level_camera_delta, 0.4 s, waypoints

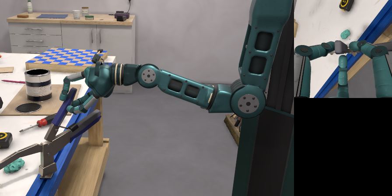R -210 367 906, -77 63 8, 64 77 1, 26, tips 0 -24 151, 20 11 152, -15 9 149. Camera 1440, 1 36 93, 100 -2 0

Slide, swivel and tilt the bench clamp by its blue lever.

R502496502500500500521t500489501i510506500m485508503
